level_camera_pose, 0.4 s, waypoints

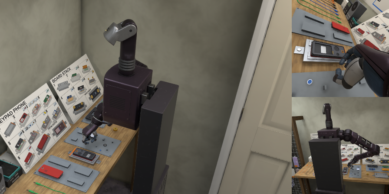R -195 1181 1378, 5 99 -9, -82 -1 -57, 4, tips 15 27 90, 15 52 91, 5 36 62, -8 34 55, -18 33 50. Base. Camera 2077, 5 53 85, 100 -9 0
R451795595505599491418499443004t500500500i500500500m500500500r500500500l500500500 B500500500

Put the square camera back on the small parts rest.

R435795586509599494450499413004
